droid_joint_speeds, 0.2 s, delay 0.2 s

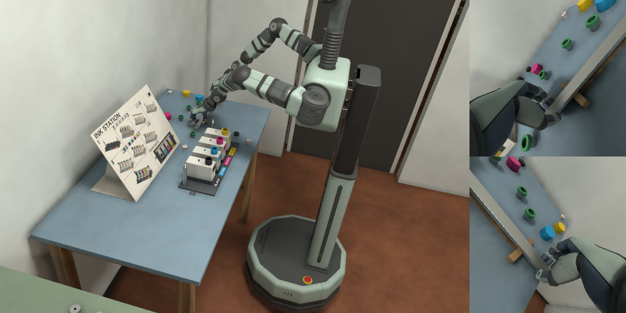R joints 113 33 7 82 -4 3 -37, 592 -361 847, 0 0 -100, 100 7 0, 18, tips 13 24 105, 18 55 105, 3 54 105, -11 55 102. L joints 98 -17 43 61 44 9 -5, 589 -67 847, 0 0 -100, -100 3 0, 18, tips 13 -24 104, 18 -55 105, 4 -54 105, -10 -54 102. Torso joints 758. Base. Camera 38 1474 1864, 18 -78 -59, -96 -28 7

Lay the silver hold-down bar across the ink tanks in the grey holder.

[0.00, 0.00, 0.00, 0.00, 0.00, 0.00, 0.00, 1.00, 0.015, 0.121, -0.050, -0.005, -0.066, -0.029, 0.000, -0.037, -0.010, 0.000, 0.000, 0.000, -0.01, -0.01, 0.00, -0.02, 0.00, -0.01, 0.00, 1.00, 0.015, -0.117, -0.050, -0.005, 0.065, -0.024, 0.000, 0.033, -0.010, 0.000, 0.006, 0.000, 0.000, 0.000, 0.000, 0.00]
